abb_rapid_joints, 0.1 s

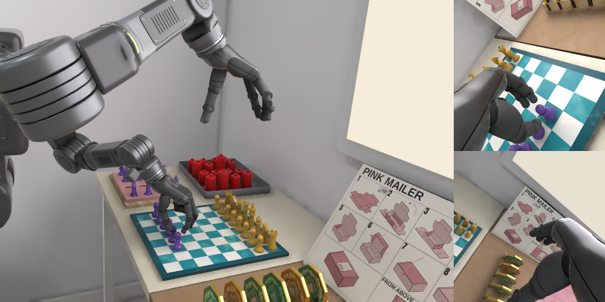R joints 110 76 -84 116 -100 80 -139, 433 -344 412, 5 0 -100, 100 0 5, 96, tips 15 -12 123, 21 106 124, 4 106 125, -13 107 122, -28 104 102. L joints 31 1 -61 95 5 -76 37, 404 -127 69, 4 -3 -100, -87 49 -5, 24, tips 14 -28 124, 23 -66 125, 6 -67 126, -10 -40 61, -21 -40 55. Torso joints 375. Base. Camera 88 -1032 565, 42 86 -28, 91 -42 7
T_ROB_R: MoveAbsJ [110.3,76.1,-84.0,116.5,-100.1,80.4,-139.1], vmax, fine, tool0;
T_ROB_R: g_MoveTo 96.0;
T_ROB_R: Set_thumb [15.0,-12.0,123.1];
T_ROB_R: Set_index [21.1,105.6,124.2];
T_ROB_R: Set_middle [4.0,106.3,125.3];
T_ROB_R: Set_ring [-12.5,106.7,121.6];
T_ROB_R: Set_little [-28.1,104.4,102.2];
T_ROB_L: MoveAbsJ [31.2,0.9,-61.3,95.3,4.9,-75.9,37.1], vmax, fine, tool0;
T_ROB_L: g_MoveTo 24.0;
T_ROB_L: Set_thumb [14.3,-27.6,124.4];
T_ROB_L: Set_index [23.4,-66.3,125.5];
T_ROB_L: Set_middle [6.0,-66.8,125.6];
T_ROB_L: Set_ring [-9.6,-40.3,61.1];
T_ROB_L: Set_little [-21.4,-39.6,55.1];
Set_torso [374.6];
Set_base [0.0,0.0,0.0];

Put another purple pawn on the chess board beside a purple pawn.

T_ROB_R: MoveAbsJ [110.4,76.0,-84.0,116.5,-100.1,80.5,-139.0], vmax, fine, tool0;
T_ROB_R: Set_thumb [14.9,-12.0,123.1];
T_ROB_L: MoveAbsJ [32.6,4.9,-58.3,103.8,9.1,-82.0,35.2], vmax, fine, tool0;
T_ROB_L: g_MoveTo 24.7;
T_ROB_L: Set_thumb [15.3,-27.2,124.5];
T_ROB_L: Set_index [23.3,-66.3,125.5];
T_ROB_L: Set_middle [6.0,-67.1,125.6];
T_ROB_L: Set_ring [-9.5,-40.2,62.2];
T_ROB_L: Set_little [-21.4,-39.6,57.1];
